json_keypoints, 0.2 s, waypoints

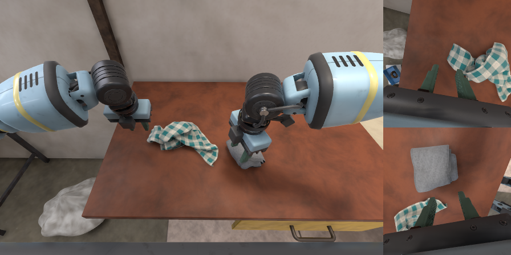R 442 -141 917, 3 0 -100, -95 -31 -3, 46. L 526 168 929, 26 1 -97, 1 -100 -1, 36. Base. Head 0 50. Camera 175 0 1342, 64 0 -77, 0 -100 0
{"right": {"points": [439.0, -141.1, 1036.5, 473.9, -130.5, 917.4, 410.8, -150.8, 915.6]}, "left": {"points": [495.3, 166.5, 1044.6, 526.2, 139.5, 928.4, 525.7, 195.6, 928.8]}, "base": [0.0, 0.0, 0.000], "head": [-0.001, 0.873]}

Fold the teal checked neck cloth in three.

{"right": {"points": [440.6, -92.4, 1022.4, 478.9, -86.6, 904.0, 413.5, -96.8, 900.9]}, "left": {"points": [517.7, 151.8, 1031.7, 554.3, 125.4, 917.0, 554.3, 181.5, 917.9]}, "base": [0.0, -0.1, 0.000]}
